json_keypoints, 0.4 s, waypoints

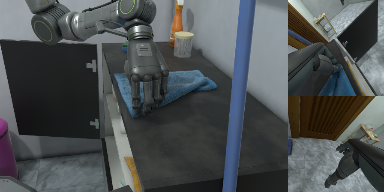R 687 -496 870, 0 0 -100, 100 0 0, 114, tips 18 -13 147, 25 124 148, 5 125 149, -15 125 145, -33 123 122. L 580 244 829, 3 -3 -100, -65 76 -5, 0, tips 16 -48 148, 22 -59 149, 2 -61 151, -15 -57 145, -33 -60 130. Camera 856 -268 1162, -40 79 -46, 88 47 4
{"right": {"points": [687.7, -496.0, 989.9, 620.3, -495.9, 870.0, 754.5, -495.9, 869.7], "thumb": [17.7, -12.6, 147.0], "index": [25.1, 124.1, 148.4], "middle": [4.7, 124.6, 149.1], "ring": [-14.9, 125.1, 144.7], "little": [-33.4, 122.9, 122.4]}, "left": {"points": [576.7, 247.7, 948.7, 573.6, 251.1, 828.4, 586.6, 236.0, 829.3], "thumb": [16.5, -48.4, 148.5], "index": [22.1, -58.6, 148.9], "middle": [2.3, -60.7, 150.6], "ring": [-15.1, -57.3, 145.1], "little": [-32.8, -59.8, 130.2]}}

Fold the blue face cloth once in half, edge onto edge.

{"right": {"points": [687.5, -495.9, 989.9, 620.3, -495.9, 870.0, 754.5, -495.8, 869.8]}, "left": {"points": [576.8, 249.2, 948.9, 573.7, 252.6, 828.6, 586.8, 237.4, 829.5], "thumb": [20.5, -71.4, 138.4], "index": [24.1, -47.6, 143.9], "middle": [5.3, -54.7, 145.6], "ring": [-15.1, -61.3, 145.1], "little": [-33.8, -63.8, 130.2]}}
